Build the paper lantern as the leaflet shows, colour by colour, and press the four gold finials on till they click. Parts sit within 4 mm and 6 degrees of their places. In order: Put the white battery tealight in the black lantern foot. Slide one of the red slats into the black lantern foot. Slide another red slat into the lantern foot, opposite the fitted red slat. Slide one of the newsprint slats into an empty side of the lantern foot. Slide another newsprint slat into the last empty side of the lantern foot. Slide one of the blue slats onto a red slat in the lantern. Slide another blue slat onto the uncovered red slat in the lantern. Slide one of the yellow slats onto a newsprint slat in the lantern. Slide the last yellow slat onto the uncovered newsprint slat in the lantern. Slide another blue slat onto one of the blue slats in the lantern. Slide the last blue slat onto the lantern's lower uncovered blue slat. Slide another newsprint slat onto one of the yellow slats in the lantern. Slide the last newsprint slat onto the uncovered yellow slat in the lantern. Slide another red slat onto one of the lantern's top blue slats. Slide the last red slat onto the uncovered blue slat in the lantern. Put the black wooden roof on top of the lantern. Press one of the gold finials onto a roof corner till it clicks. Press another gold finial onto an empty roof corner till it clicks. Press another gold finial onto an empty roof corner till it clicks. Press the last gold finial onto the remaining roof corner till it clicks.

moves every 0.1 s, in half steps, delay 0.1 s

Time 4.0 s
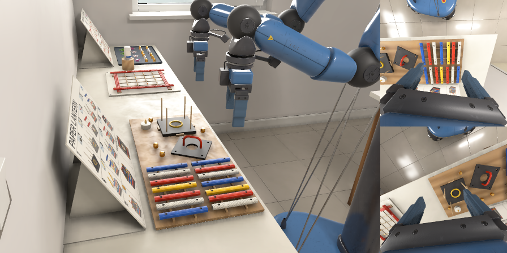C528 R510602546500600500504500400094e589554554 L530594444500600500504500400094e605560449

hold
B501498501
B505494504
B511489507
B516483511
B521478514
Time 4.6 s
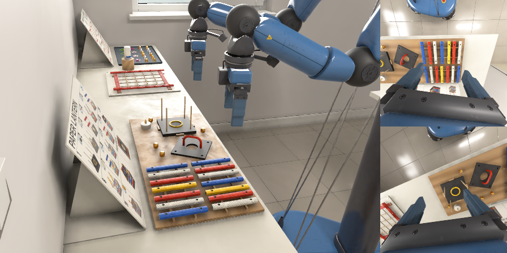C528 R508602546500600500506500400094e586554556 L529593444500600500506500400094e603560450

B525474517
B528470519
B530467521
B531467522
B532466523
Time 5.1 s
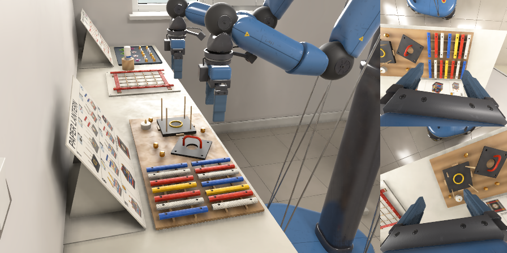C528 R487602551500600500513500401094e568554565 L516594451500600500513500401094e592560461

B532466523
B532467522
B529469520
B526472518
R503498499 B522476515
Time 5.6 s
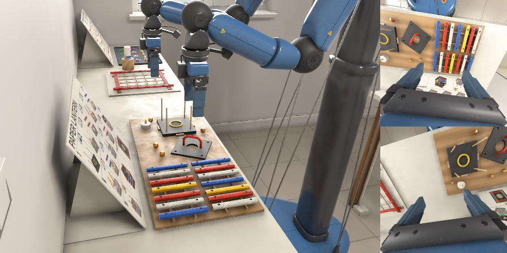C528 R466603554500600500521500402094e544554574 L502594457500600500521500402094e578560473

B518481512
B513486510
B508492506
hold
hold
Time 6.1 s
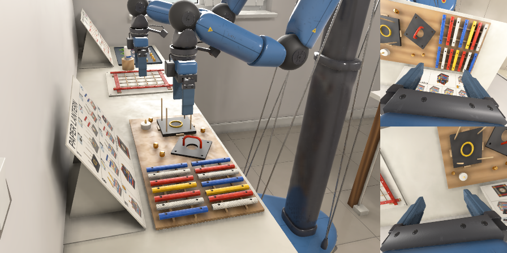C528 R456603555500600500525500403094e532554578 L496594459500600500525500403094e570560479

hold
hold
hold
hold
R497502501 L497502501
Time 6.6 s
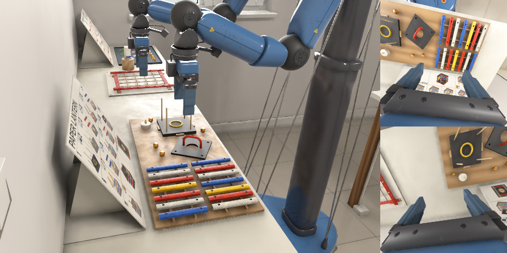C528 R457602554500600500525500403094e532554578 L497594458500600500525500403094e570560479

R500512500e500512500 L500512500e500512500
R503526499e500530500 L503526499e500530500
R503538499e500542500 L503538499e500542500
R500540500e500542500 L500540500e500542500
R500532500e500534500 L500532500e500534500
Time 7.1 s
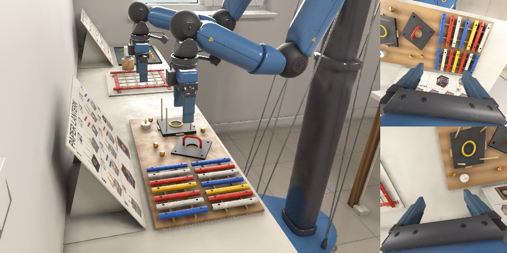C528 R457608555500600500525500403094e532560578 L497599459500600500525500403094e570566479

R500516500e500518500 L500516500e500518500
hold
hold
hold
hold
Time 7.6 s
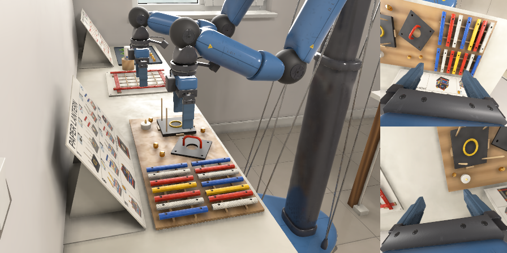C528 R457612555500600500525500403094e532564578 L497604459500600500525500403094e570570479

R502508490499496502460 L509504493500500500460
R504518478499492504460 L523510481500500500460
R511528461498486506460 L542518465500500500460
R516538450496480509500 L557524454500500500460
R515544446496474511466 L563524450500500500460
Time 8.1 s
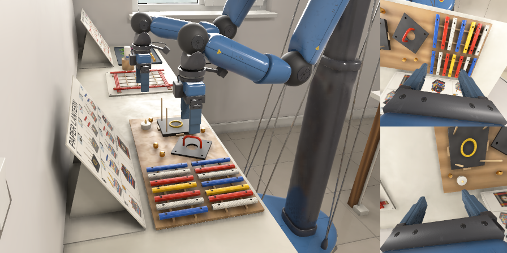C528 R458617548497600499533500406079e534565577 L503607453500600500525500403070e574572478

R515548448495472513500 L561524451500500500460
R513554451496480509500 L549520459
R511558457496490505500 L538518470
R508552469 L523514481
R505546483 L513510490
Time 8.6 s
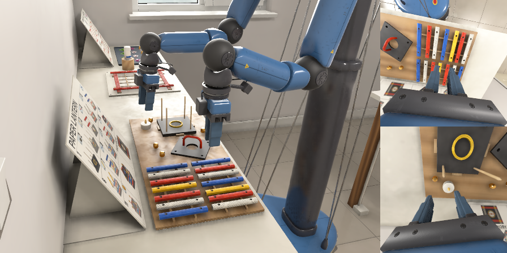C528 R462632535490599494549500413052e539567574 L517612442500600501525501403023e585574478

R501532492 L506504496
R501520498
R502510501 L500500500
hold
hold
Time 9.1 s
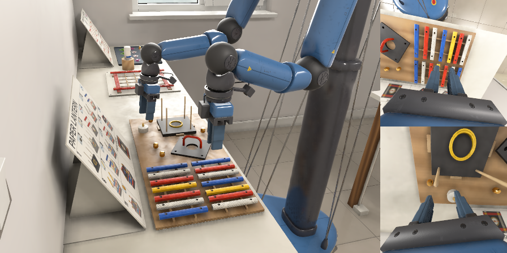C528 R462639533490599494549500413052e538566573 L518613441500600500525500403023e586575479

hold
hold
R498496488
R495492474502498501500
R491490458
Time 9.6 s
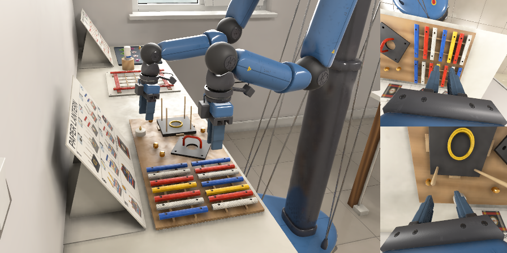C528 R462638532490599494549500413052e538566573 L518613441500600500525500403023e586574478

R489490446
R490494449
R493500458
R496506477
R499510491
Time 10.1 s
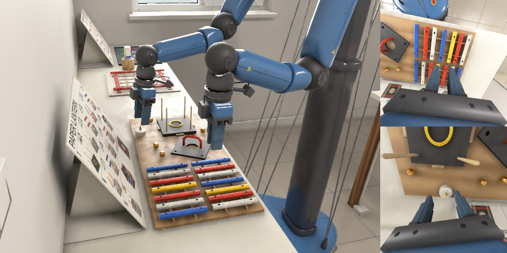C528 R460637520489599495549501413052e532561565 L518614441500600500525500403023e586574478

R501508498
hold
hold
hold
hold
R498510499
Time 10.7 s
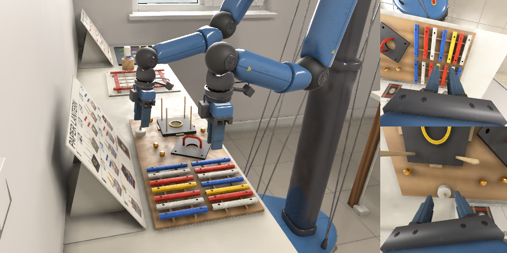C528 R459639519489599494550500413052e531560564 L518613441500600500525500403023e586574478

R499520497
R499528497
R501532498
R500526500
R500518500
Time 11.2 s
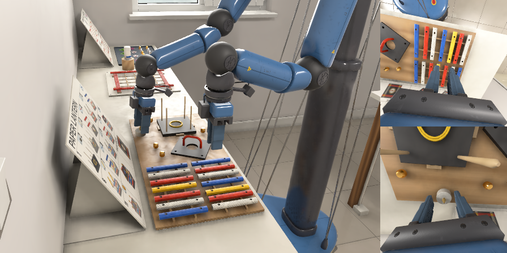C528 R459645518490599494550500413052e528557562 L518613441500600500525500403023e586574478

hold
hold
hold
R500500500
hold
hold
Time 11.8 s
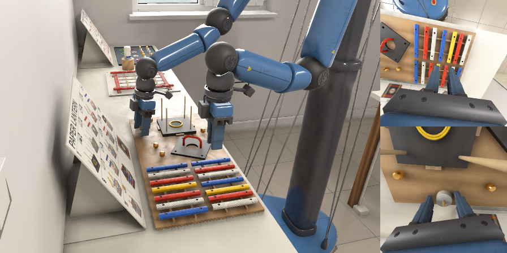C528 R459647518489599494550500413052e527556561 L518613441500600500525500403023e586574478

R500500500498500499480
hold
hold
hold
hold
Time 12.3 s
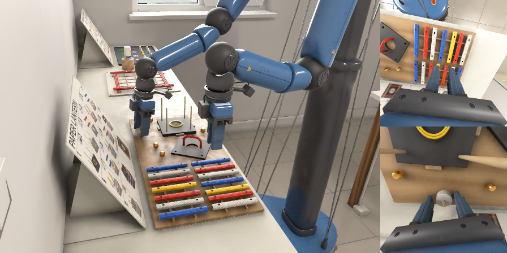C528 R459647518490599494550500413043e526556561 L518613441500600500525500403023e586574478

hold
R500496500
R500482500500500500494
R502464501
R507438503500506500500
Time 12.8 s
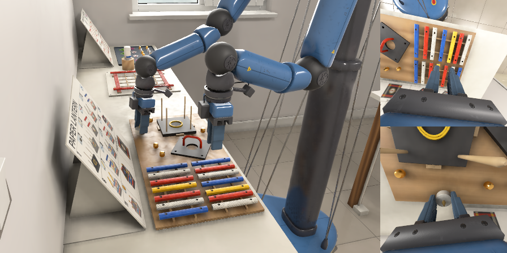C528 R459646518490599494550500413036e527557562 L518614441500600500525500403023e586574478

R518418509500512500500
R539418520500516500500
R561430531502518501500
R579444540503518499500
R586452543501518498500
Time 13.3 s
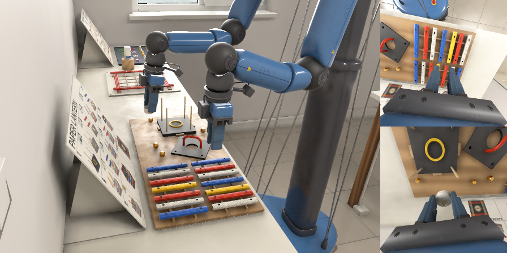C528 R469624523488599495538500407036e541567569 L518614441500600500525500403023e586574478

R583460540501516498500
R574468536501514498500
R559484530501510498500
R543498522501506498500
R525512512
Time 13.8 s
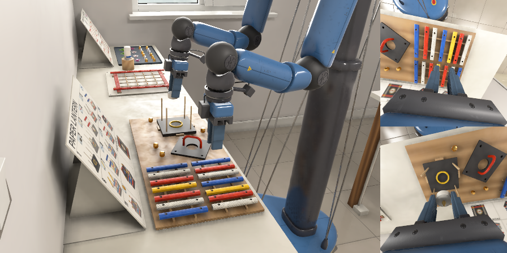C528 R489616533488599496526500403036e558574580 L518613441500600500525500403023e586574478

R511518504
R504512501
R500504500
hold
hold
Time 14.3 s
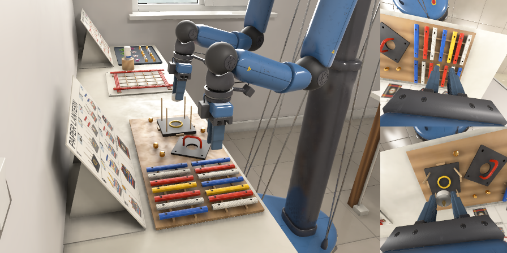C528 R491619534488599497525500403036e562575582 L518613441500600500525500403023e586574478

hold
R497512497
R497530492
R498552495
R499568497499500502500
R500572500
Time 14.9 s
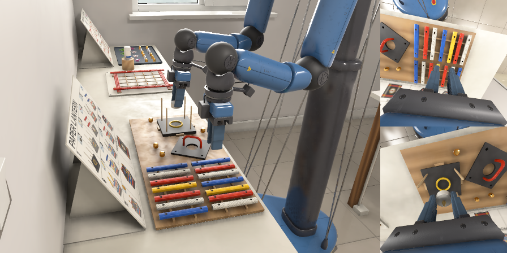C528 R490628533489599497526500403036e561575582 L518613441500600500525500403023e586574478

R502566501
R500552500
R500538500
R500526500
R500518500
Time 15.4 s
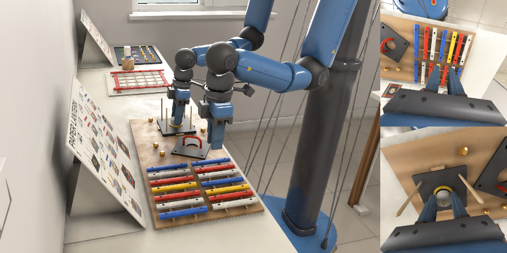C528 R491643533488599497526500403036e561575582 L518613441500600500525500403023e586574478

hold
hold
R501500503500500500510
R501500503500500500509
hold
hold
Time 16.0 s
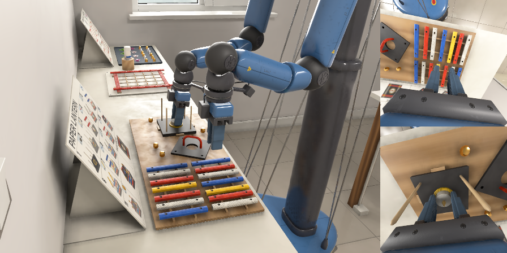C528 R490644533488599496526500403036e561575582 L518613441500600500525500403023e586574478

R500498500 L499500502
R500484500 L488506502
R500468506501500498500 L474516505
R495456528501500496500 L455528510
R489448554502500494500 L436540513
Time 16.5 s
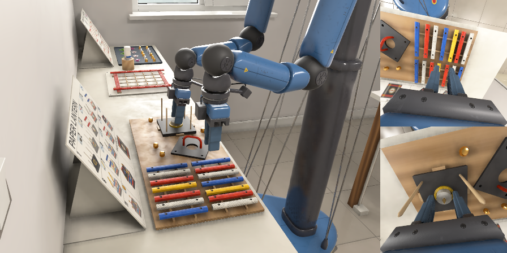C528 R490641534488599497526500403045e562575582 L515615442500600500525500403023e584574478

R485452576502500494500 L427550516
R482462592502500494500 L425558515
R480466598502500494500 L432562514
R479464600502500494500 L445560513
R482464598503500493500 L462554509
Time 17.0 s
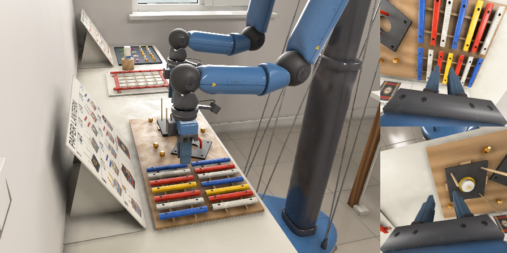C528 R486629555493600498526500403045e564576587 L496630445501600500525500403023e570570475

R482466598503502493500 L477548504
R481466600 L491536501
R479466600503500497500 L497522501
R482466592503500497500 L500510500
R484470584501500496500 L500502500
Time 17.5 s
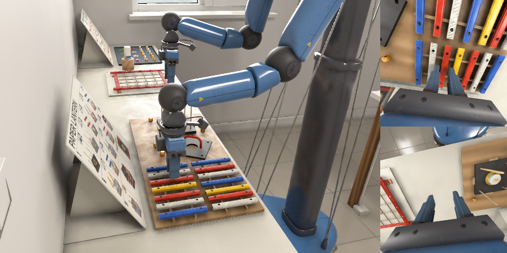C528 R481619582498600499525500403045e560575590 L491642447500600500525500403023e564567474

R485476569
R488482556
R492490536
R495498517
R500500506
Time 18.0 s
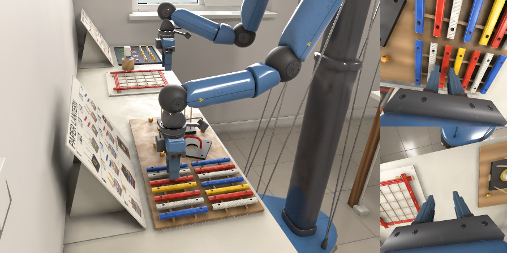C528 R478613598500600499525499403045e555574594 L491642447500600500525500403023e564567474

R501500503
hold
hold
L504508500
L509518499498498499500
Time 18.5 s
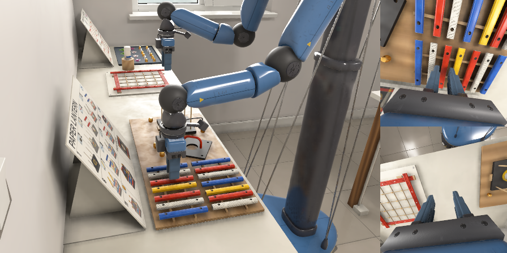C528 R477613600500600500525500403045e555574594 L491642447500600500525500403023e564567474

L508522501
L504520501
L500512500
hold
L500500500
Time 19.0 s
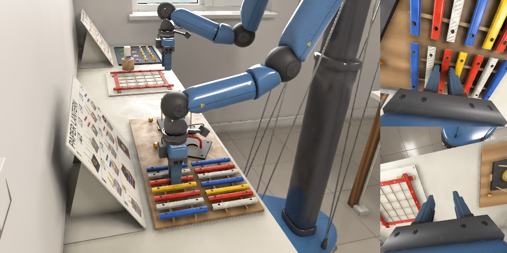C528 R477613600500600500525500403045e555574594 L492647447500600499526499403023e564567474

hold
L502500501500500500487
hold
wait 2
L500498500
L500488500500504500500
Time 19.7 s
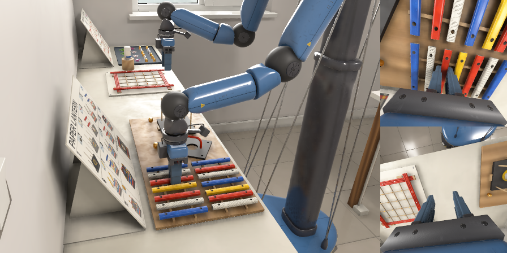C528 R477613600500600500525500403045e555574594 L492647447500600499526499403015e564567474

L499476502500510500494
L500464506500520500500
L499458513500528500500
L497456523500534500500
L494460530501536498500
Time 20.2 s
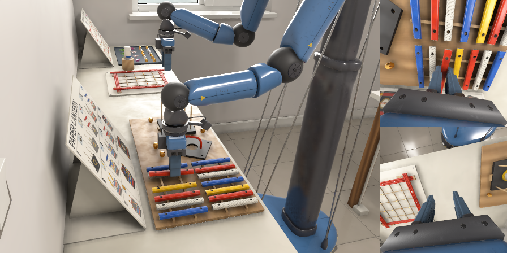C528 R477613600500600500525500403045e555574594 L492640448500600499512499401015e566568475

L494464536501536498500
L494468541500538500500
L494472547502538501500
L492474553502536501500
L491476559500536500500
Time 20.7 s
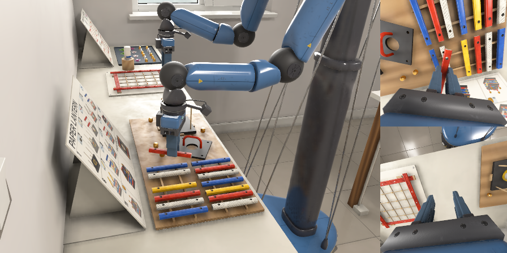C528 R477613600500600500525500403045e555574594 L490631457500600499479499402015e568569479

L492480563501538498500
L490484569501538498500
L488484573500536500500
L489486571500536500500
L489488565502536501500
